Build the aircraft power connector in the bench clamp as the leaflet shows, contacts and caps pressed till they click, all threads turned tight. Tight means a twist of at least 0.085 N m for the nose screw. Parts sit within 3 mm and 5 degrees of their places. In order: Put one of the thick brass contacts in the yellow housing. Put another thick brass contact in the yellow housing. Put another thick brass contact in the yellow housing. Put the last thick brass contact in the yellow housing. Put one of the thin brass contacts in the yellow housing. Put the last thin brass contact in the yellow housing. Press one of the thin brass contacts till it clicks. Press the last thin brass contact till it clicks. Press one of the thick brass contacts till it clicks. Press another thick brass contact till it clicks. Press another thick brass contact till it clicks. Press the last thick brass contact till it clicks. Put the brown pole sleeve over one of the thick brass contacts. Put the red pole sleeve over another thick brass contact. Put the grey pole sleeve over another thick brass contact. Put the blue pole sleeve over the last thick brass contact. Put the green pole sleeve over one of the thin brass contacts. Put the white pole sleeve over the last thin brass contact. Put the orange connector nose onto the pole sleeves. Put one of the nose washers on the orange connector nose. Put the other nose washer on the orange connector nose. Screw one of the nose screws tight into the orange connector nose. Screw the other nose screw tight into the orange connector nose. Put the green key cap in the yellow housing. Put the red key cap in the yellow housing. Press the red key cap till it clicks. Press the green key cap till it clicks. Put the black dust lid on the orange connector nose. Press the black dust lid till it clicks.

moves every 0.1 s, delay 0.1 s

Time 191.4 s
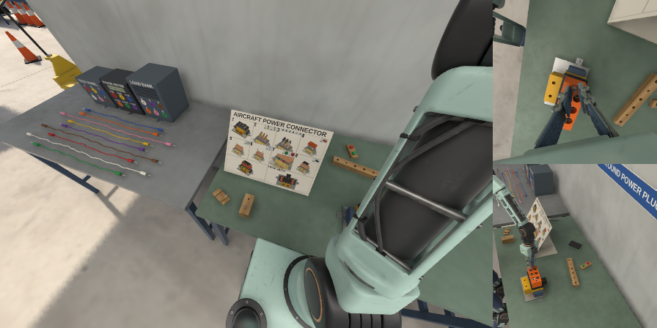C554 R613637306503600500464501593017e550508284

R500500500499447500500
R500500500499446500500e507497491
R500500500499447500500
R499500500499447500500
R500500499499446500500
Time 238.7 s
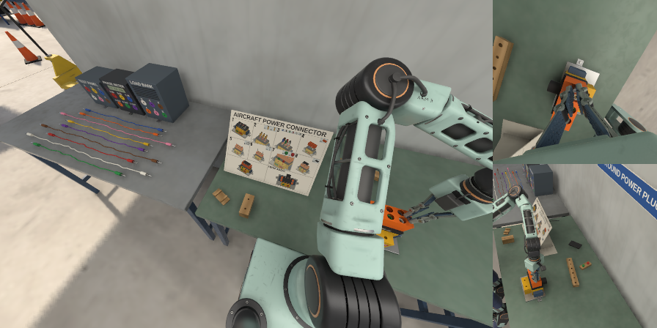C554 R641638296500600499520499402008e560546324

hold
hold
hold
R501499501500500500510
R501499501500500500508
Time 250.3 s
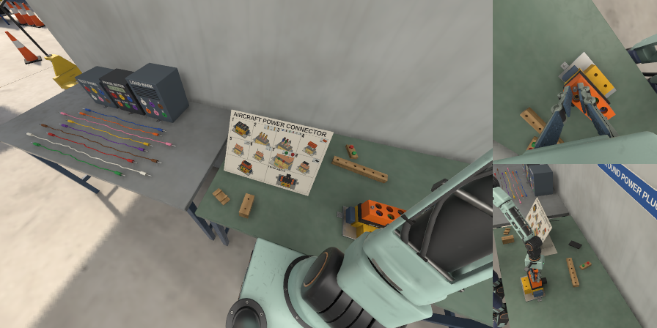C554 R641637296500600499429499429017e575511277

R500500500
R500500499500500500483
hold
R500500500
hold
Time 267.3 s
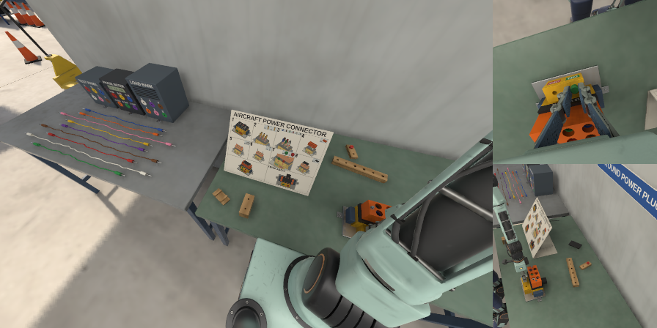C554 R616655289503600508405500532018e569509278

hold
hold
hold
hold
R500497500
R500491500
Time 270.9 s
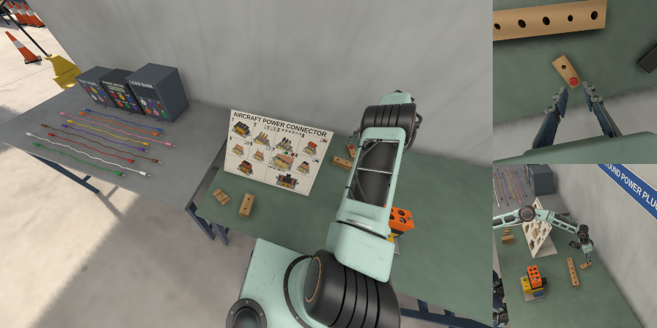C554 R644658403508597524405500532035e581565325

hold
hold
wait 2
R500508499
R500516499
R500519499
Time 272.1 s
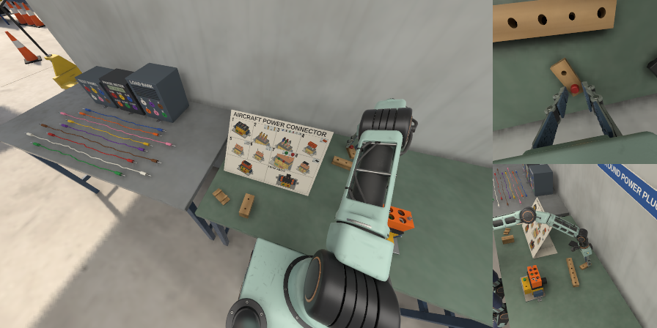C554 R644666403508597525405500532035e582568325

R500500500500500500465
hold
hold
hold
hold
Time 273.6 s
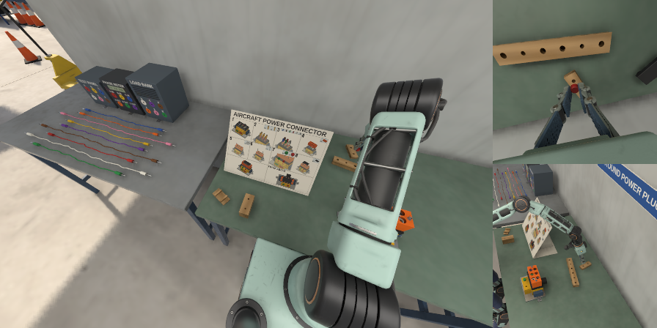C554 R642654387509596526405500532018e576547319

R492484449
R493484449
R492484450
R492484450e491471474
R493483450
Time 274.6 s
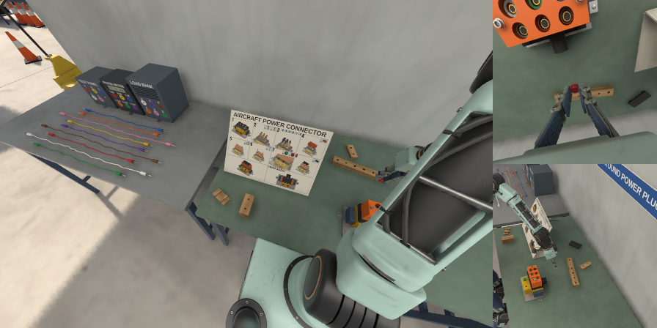C554 R634637332509596525405500532018e568512286

R493484450
R493484450
R493484450
R494485451
R494493452
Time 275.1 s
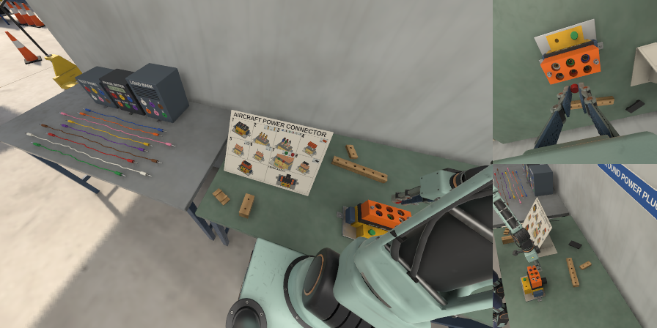C554 R631628305509596525405500532018e561503267

R494503456
R496516468
R498526479
R499531489
R500530496500500500500e521509519
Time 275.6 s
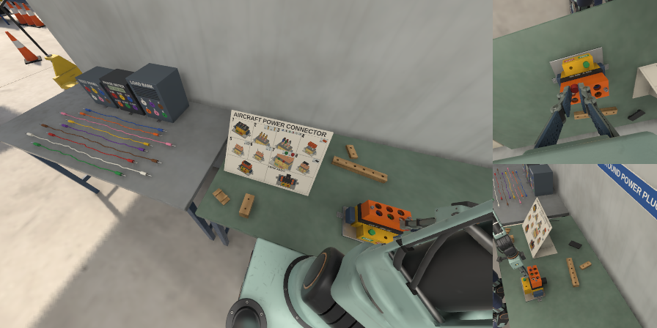C554 R628632285508597525405500532018e561502260

R501529499
R501529500
R500526500
R500520500
R499511500
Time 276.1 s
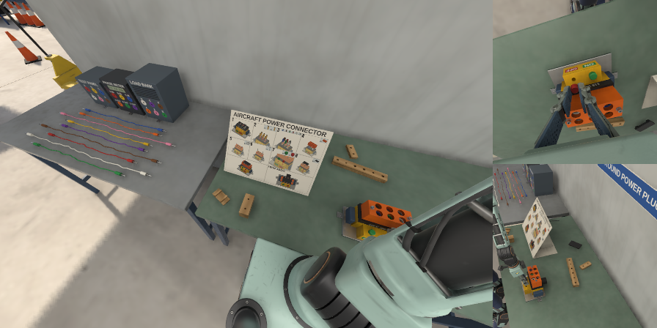C554 R628648284508597525405499532018e573508269

R500504500
hold
hold
hold
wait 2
R499502499
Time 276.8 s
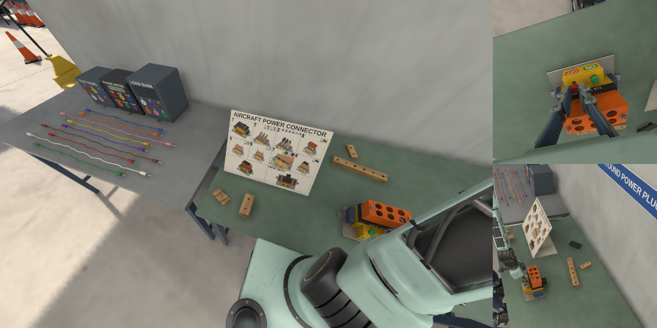C554 R628651284508597525405500532018e576509270

R499504498500500499500
hold
R500502499
R500504500
R500507500
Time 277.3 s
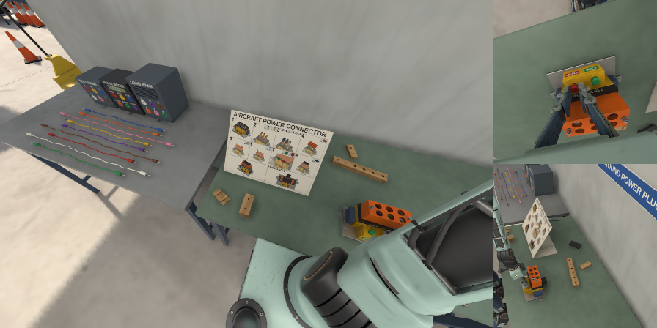C554 R628652284509597525405500532018e577509270

R500506500
hold
hold
hold
R500500500499500500517
hold
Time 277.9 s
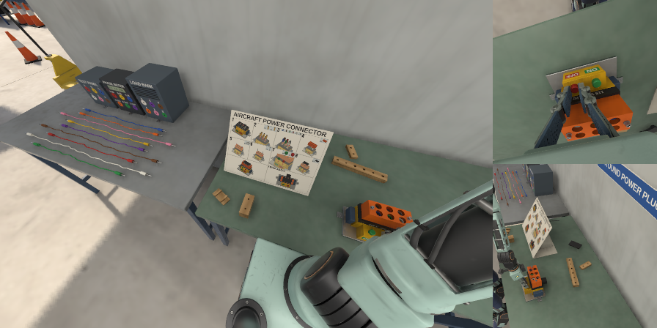C554 R628654284509597525405500532018e579510270

R500500500500500500500
hold
hold
hold
R500496501499500501500
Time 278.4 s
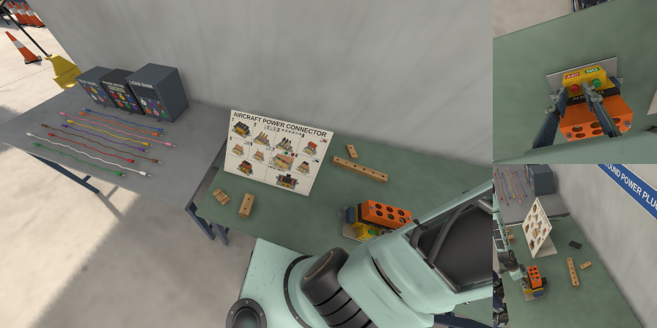C554 R628654284509597524405500532035e579510270

R500490501496500502500
R500488501491500503500
R500492502486500505500
R501497502485500506500
R501498502487500504500
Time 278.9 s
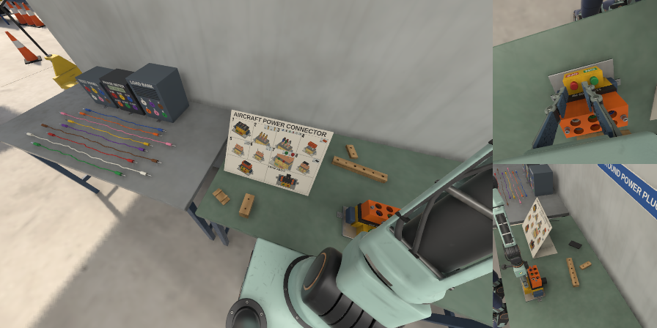C554 R628650284503599510405500531035e573510277

R501498500492500502500
R500499500497501501500
hold
R500501500500500500500
hold
R500500500
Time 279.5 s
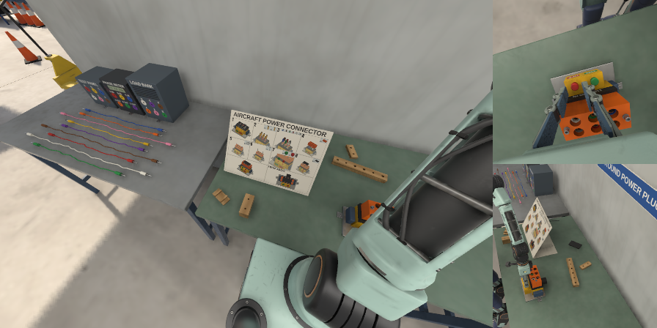C554 R628650285500600500405500532035e571513285

hold
hold
R500504500500500500465
R501508500
R500507500
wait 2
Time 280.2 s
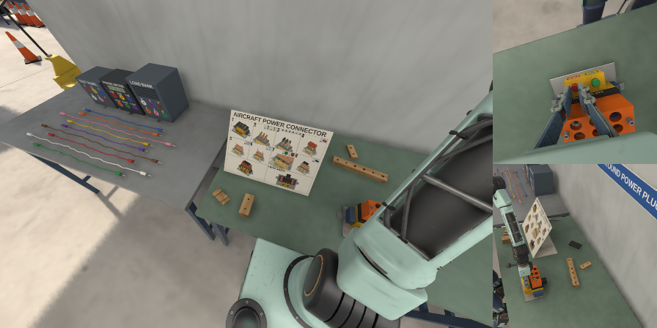C554 R628652285500600500405500532010e572514286

hold
R501504500
R501508500
R500511500e507506506
R500512500e507507506
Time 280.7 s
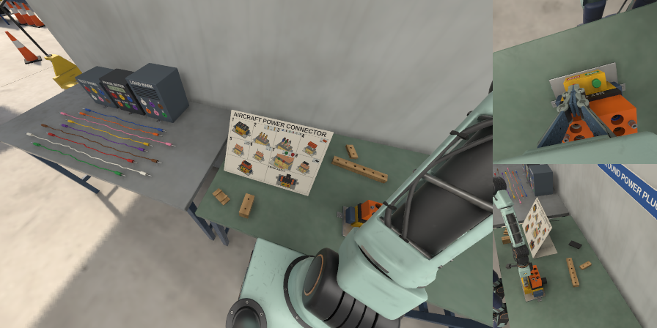C554 R628654285500600500405500532000e574515287

R500513500e508507505
R500512500e506506504
R500507500e503503503
R500503500e500501501
R500502500e500501500
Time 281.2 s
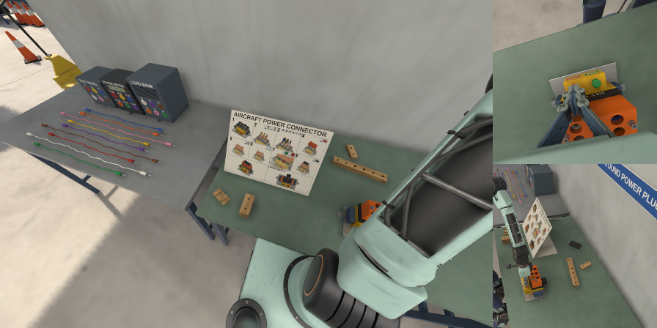C554 R628654285500600500405500532000e574515288

Re501501500
hold
hold
R497496501
R490492503
R475494508
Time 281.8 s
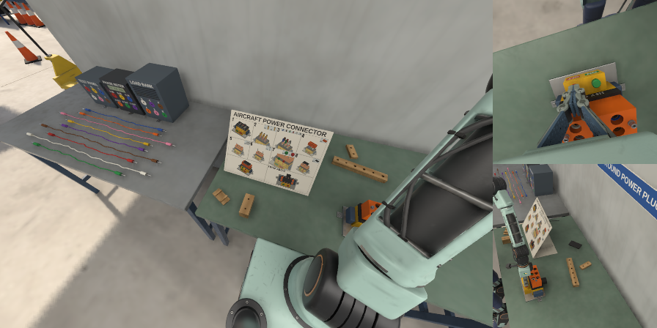C554 R628653285500600500405500532000e572514287

R464500512
R474505509
R490508503
R500511500
R501513500
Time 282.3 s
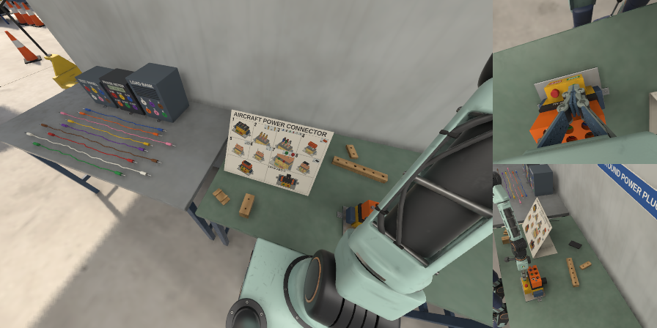C554 R616653289501600500405501532000e566511285

R500513500
R500512500
R500507500e502505506
R500503500e499502504
R500502500e501501502
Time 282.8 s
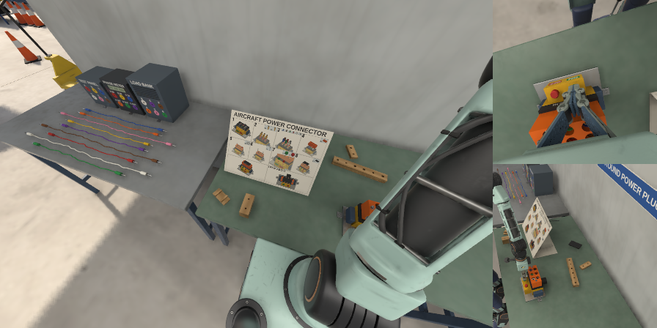C554 R617654289500600500405500532000e566512286

Re502501501
hold
hold
R500494500
R500488500
R501490500
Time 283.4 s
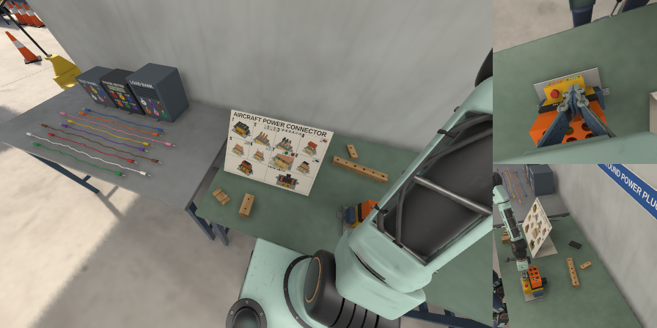C554 R616653289500600500405500532000e565511285

hold
hold
hold
R500488500500500500540
R500473500500500500540
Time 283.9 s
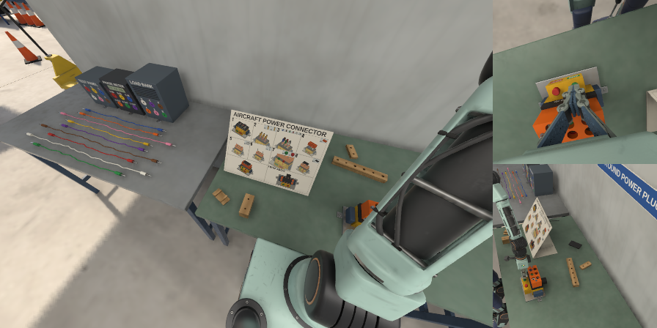C554 R616650289500600500405500532000e563510284

R499459502501500500540
R499452504500501500540
R500453515500503500540
R501460529500505500538e485494485
R501476543501507500500e491501509
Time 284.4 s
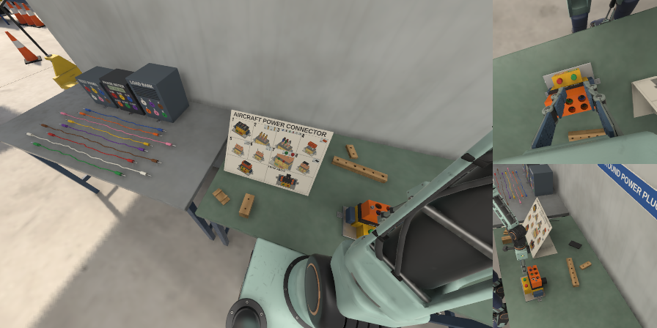C554 R616629292501600501406500534050e553502269

R500491553501509500500
R499503556502510500500
R499507556502510499500
R498508556502510499500
R497508557503511499500
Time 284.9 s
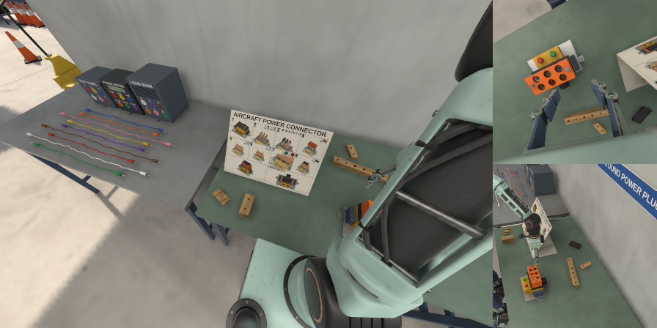C554 R616624318502600503413500549074e549506281

R496508556503511498500e493518534
R495507555503510498500e492520534
R494508556502510498500
R494508555502510499500
R491508555503510499500
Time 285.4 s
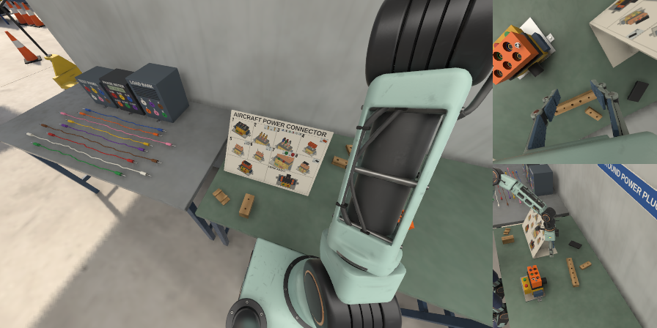C554 R613628348505600505424501565074e546517301

R490507554503510498500
R488507553502510498500
R486508553502510498500
R484508553502510498500e490531525
R483507553502510498500e490533524
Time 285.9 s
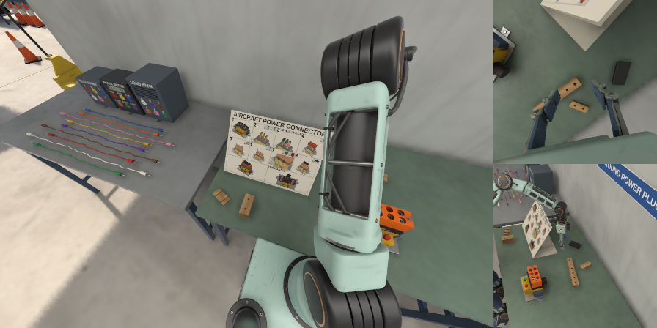C554 R607633378509599506438501578074e542531316

R481507552502510498500
R482508551502510498500
R482511549502509498500
R484515546502509498500
R486523539502507498500
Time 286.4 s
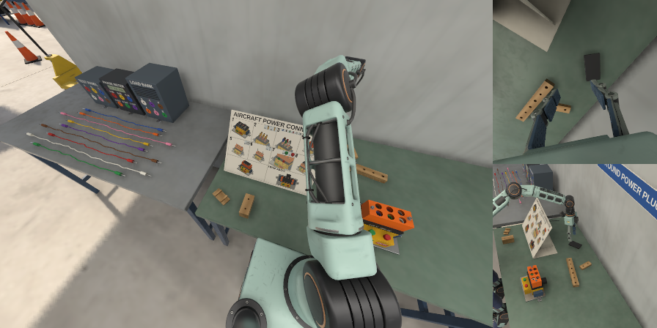C554 R596637405514599506454501589074e540551328

R490531530502505499500
R494535520502504500500
R497535511501502500500
R499531505
R500524502501500500500
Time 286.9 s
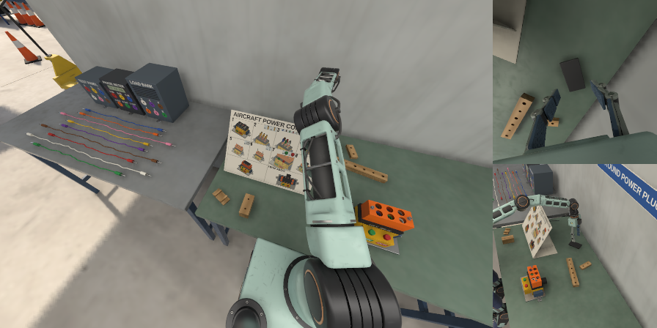C554 R590653419516599506462501593074e546571335

R501513500
R501505500
hold
hold
hold
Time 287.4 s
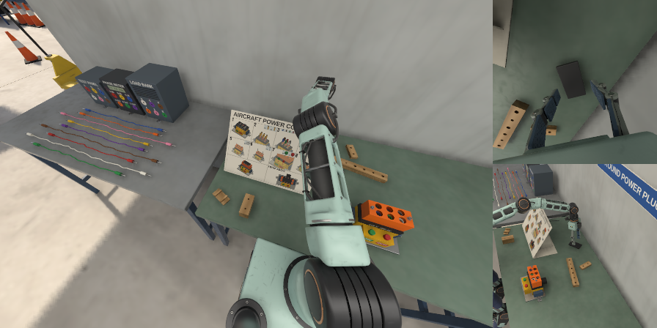C554 R590660420516598507462500593074e546575336

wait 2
R499510497
R498519495
R498521497
R499516499
R500509500
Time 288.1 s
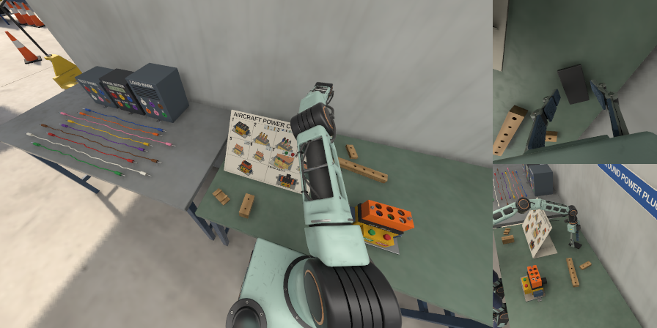C554 R590666419516599506462500593074e545576336

hold
hold
hold
R500500500500500500460
R500500500500500500460
R500500500500500500460
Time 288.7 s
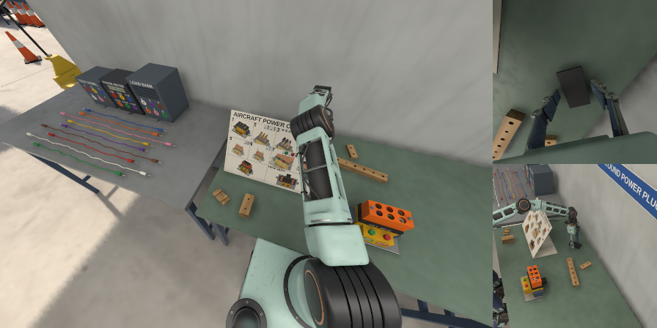C554 R590668419516598507462500593071e545577336

R500500500500500500460
R500500500500500500460
R500500500500500500490
R500500500500500500490
R500500500500500500490
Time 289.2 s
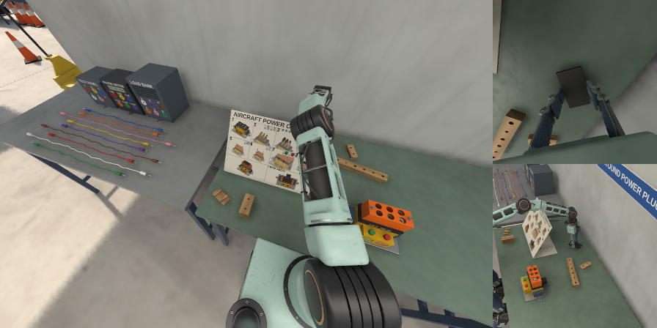C554 R590668419516598507462500593053e545577336

R500498500
R500495500
R500486500e496495499
R500473500
R500460499
R501451497
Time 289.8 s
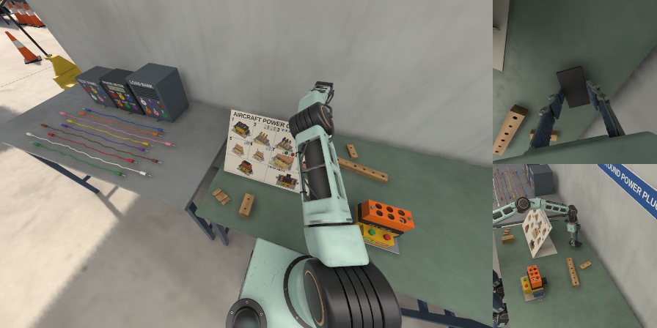C554 R590662419516598507462500593052e543574336

R503450490500502500500
R506454479499504500500
R509465467499506500500
R513476457499507500500e479462483
R514487451499508500500
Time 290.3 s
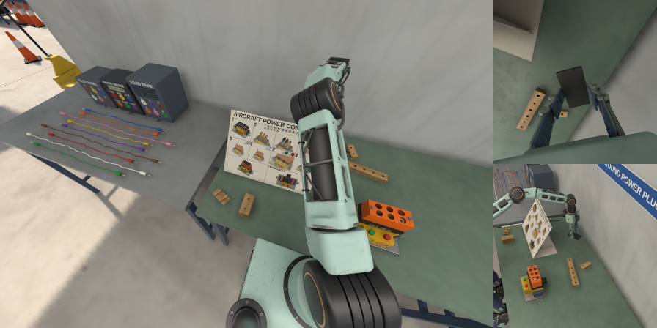C554 R593638410516598506467500595052e539555330

R515492449499509500500
R515495449499509500500
R515495449499509500500
R516495449499510499500
R515495449499509499500
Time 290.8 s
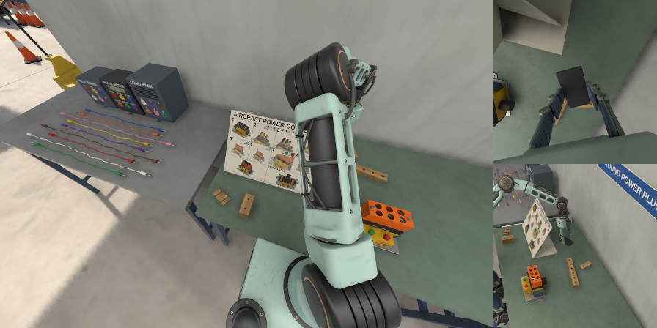C554 R601633383517599504483499598052e532538320

R515495449499509500500e496482484
R515495449499509500500
R515495450499509500500
R515495450499509500500
R515495449499509500500
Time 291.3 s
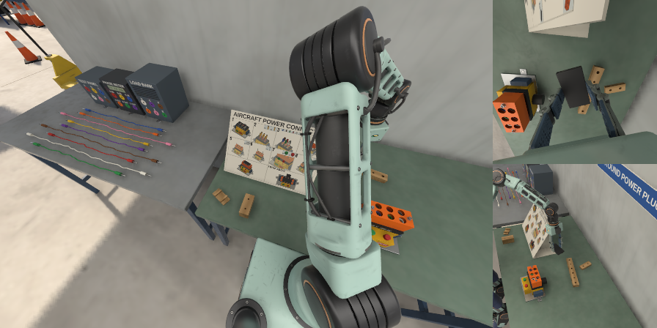C554 R610631355518598501500499600052e531526310

R515495448499509500500
R515495449499509500500e505488486
R515495449499509500500e505489488
R515496450499509500500e507489487
R515495450500509500500e509490487
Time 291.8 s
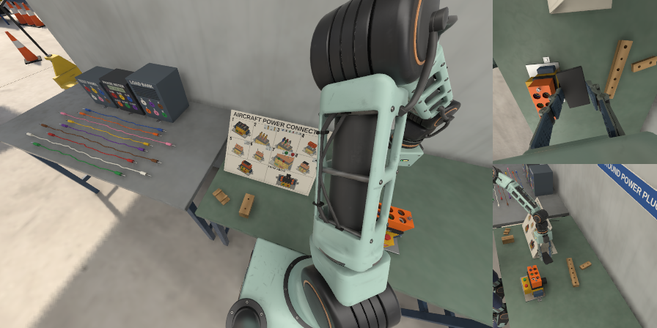C554 R618628328517599498516500599052e534518301

R514498452500509500500e510492489
R513503455499508500500
R511510465499506500500
R506517481
R502516493499501499500
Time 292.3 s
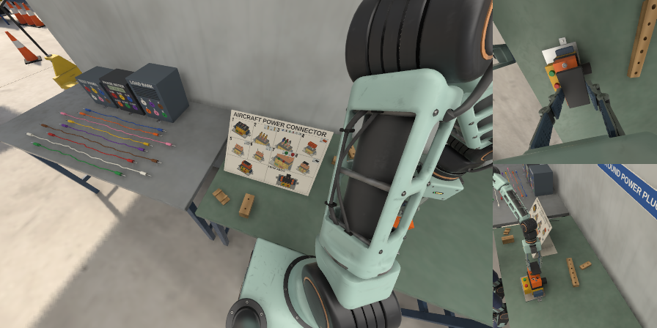C554 R626629303516599495531499595052e541514296

hold
hold
hold
R500500500
hold
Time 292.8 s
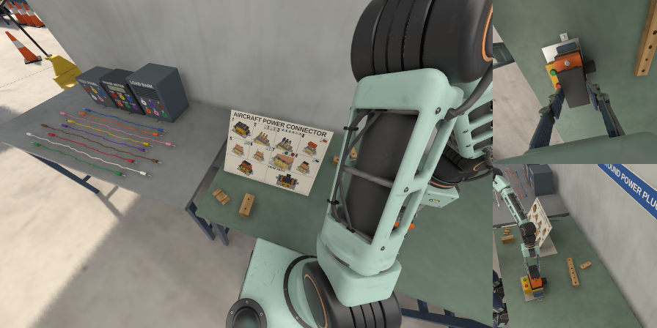C554 R626633301517598494532500595052e542515297

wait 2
R501502501
R501505501500501501500
R501507500
R500508500
R500505500
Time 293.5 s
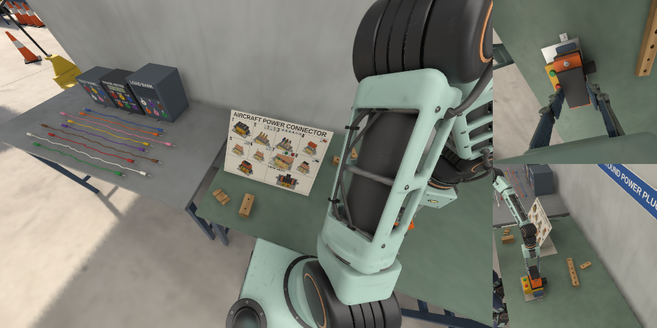C554 R626635301516599494532500595052e544516298

hold
hold
R500500500500500500517
hold
hold
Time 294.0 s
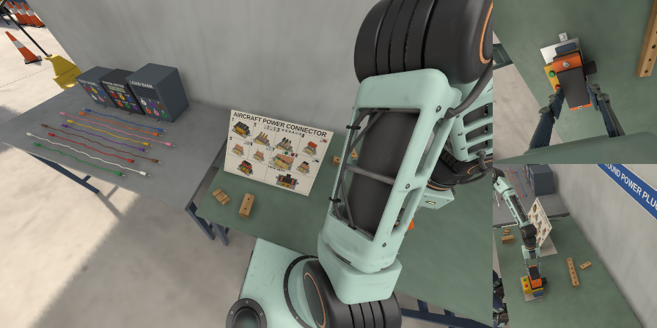C554 R627636302516599494532500595055e544516299

hold
R500499500
R500494500501500501500
R500488500502500503500
R501489499503500507500
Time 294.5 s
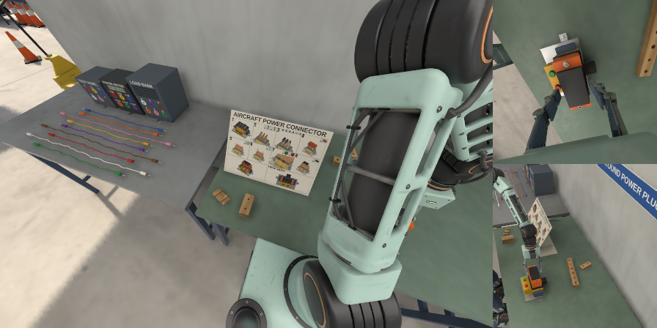C554 R627635301515599495532500595070e544515298

R502493499504500510500
R502496499504499510500
R501497500503499507500
hold
R500500500500500501500
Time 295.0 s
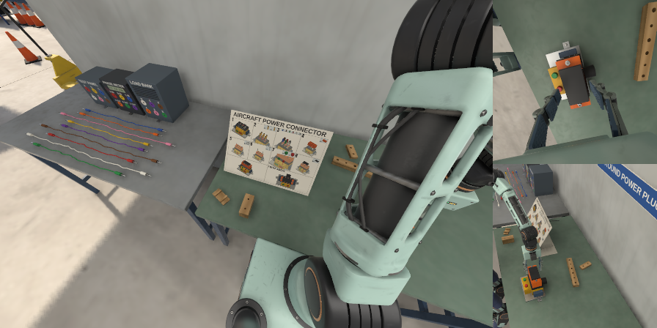C554 R627632301501600501532499595070e552514295

hold
hold
hold
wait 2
R500504500500501500460
R500508500500501500460
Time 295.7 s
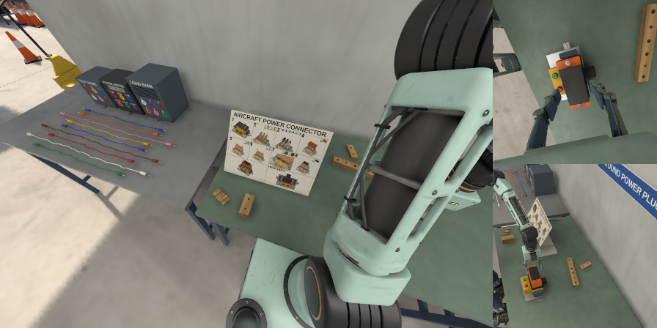C554 R627631301500600500532499595070e553514295

R500506500499500500460
R500502499499500500460
R500500500500500500460
R500500500501500500463
hold
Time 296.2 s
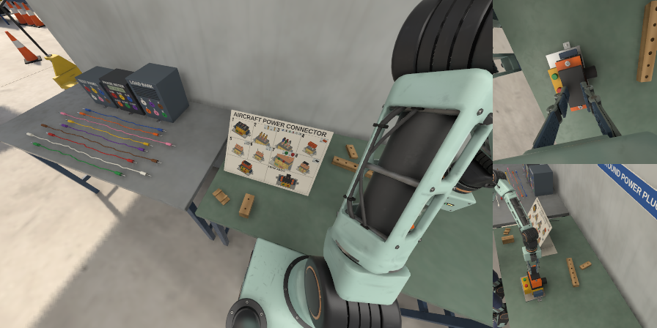C554 R627634301500600500532500595023e554515297

hold
hold
R500501500
R500504500
R500508500
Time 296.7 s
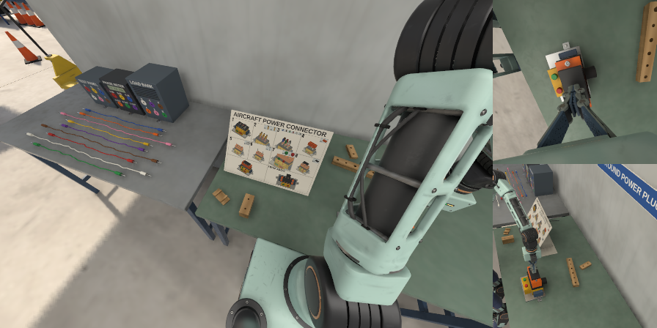C554 R627634301500600500532500595000e554515296

R500513500
R500516500
R500517500
R500516500499500501500
R500510500
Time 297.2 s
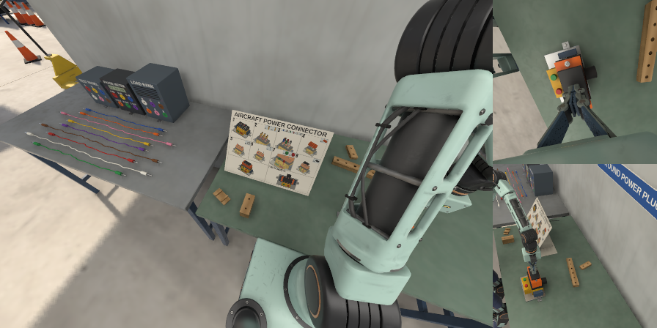C554 R628636302501600501532499595000e556516298

R500503500e498503504
R500502500e499502503
hold
hold
R500495500
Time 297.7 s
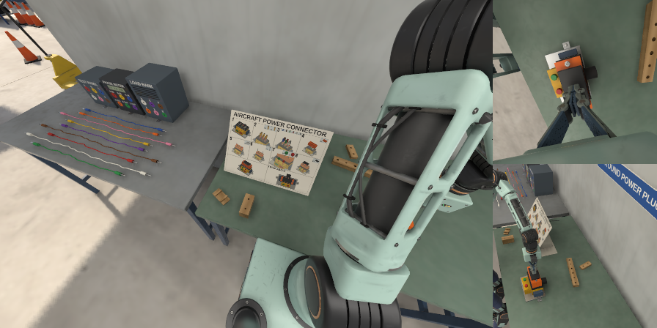C554 R627635301500600500532500595000e555516298

R500489500
R500490500
hold
hold
R500500500
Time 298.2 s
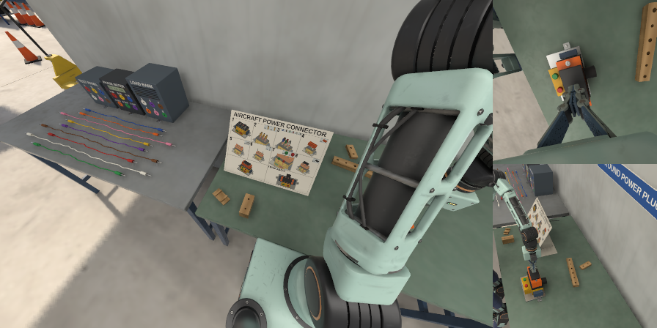C554 R627632301500600500532500595000e553515296

R500498500500500500540
R499488500500500500540
R497476499500500500540
R491465495500500500540
R486462491500500500540e478483472
